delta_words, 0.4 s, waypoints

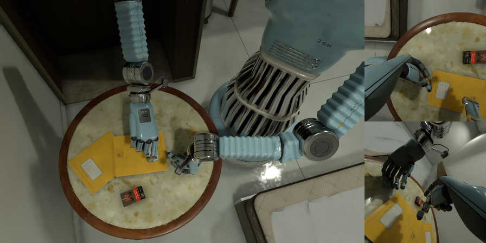R -81 865 297, -24 97 -8, 29 -1 -96, 37, tips 16 47 128, 16 131 128, 7 69 82, -9 63 71, -20 61 62. L 11 940 277, -76 45 47, -38 -89 24, 33, tips 16 -65 127, 25 -113 128, 7 -114 128, -11 -114 122, -27 -117 106. Camera 1501, 4 91 41, 100 -4 0

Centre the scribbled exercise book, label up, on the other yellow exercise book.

R right 60 down 40 away 40 tipnear 2 cw 1 tipleft 7 close 1t500500500i501500499m500500499r499500500l501500499 L right 40 up 30 near 50 tipaway 1 open 1t500500500i500500500m500500499r500500500l499500500
